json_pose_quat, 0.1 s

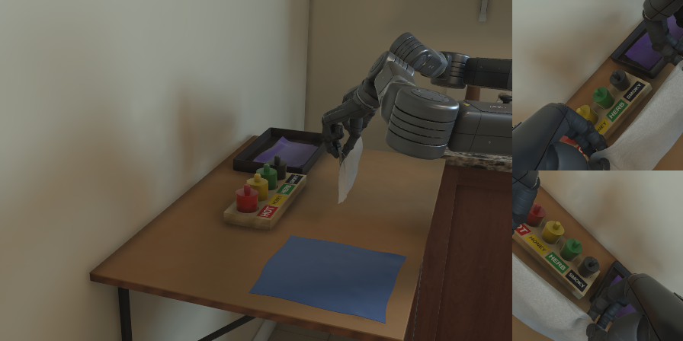R 473 -49 1065, 1 -1 -100, 98 20 0, 0, tips 17 46 121, 24 60 125, 6 59 125, -10 43 56, -22 42 51. L 463 129 1065, 1 -1 -100, -98 20 -1, 0, tips 16 -40 123, 23 -54 125, 6 -53 124, -10 -43 56, -22 -41 51. Base. Camera 118 1421 1531, 37 -86 -36, -92 -40 1
{"right": {"position": [0.473, -0.049, 1.065], "rotation": [0.005, 0.632, 0.775, -0.002], "gripper": 0.000, "thumb": [0.017, 0.046, 0.121], "index": [0.024, 0.060, 0.125], "middle": [0.006, 0.059, 0.125], "ring": [-0.010, 0.043, 0.056], "little": [-0.022, 0.042, 0.051]}, "left": {"position": [0.463, 0.129, 1.065], "rotation": [0.002, -0.632, 0.775, -0.006], "gripper": 0.000, "thumb": [0.016, -0.040, 0.123], "index": [0.023, -0.054, 0.125], "middle": [0.006, -0.053, 0.124], "ring": [-0.010, -0.043, 0.056], "little": [-0.022, -0.041, 0.051]}, "base": [0.000, 0.000, 0.000]}

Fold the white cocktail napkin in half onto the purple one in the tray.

{"right": {"position": [0.478, -0.056, 1.063], "rotation": [0.000, 0.632, 0.775, 0.000], "thumb": [0.017, 0.057, 0.116], "index": [0.022, 0.050, 0.121], "middle": [0.005, 0.050, 0.120], "ring": [-0.010, 0.044, 0.055], "little": [-0.021, 0.041, 0.052]}, "left": {"position": [0.468, 0.123, 1.064], "rotation": [0.002, -0.632, 0.775, -0.001], "thumb": [0.018, -0.056, 0.116], "index": [0.021, -0.045, 0.121], "middle": [0.005, -0.045, 0.120], "little": [-0.021, -0.041, 0.051]}, "base": [0.035, -0.034, -0.002]}
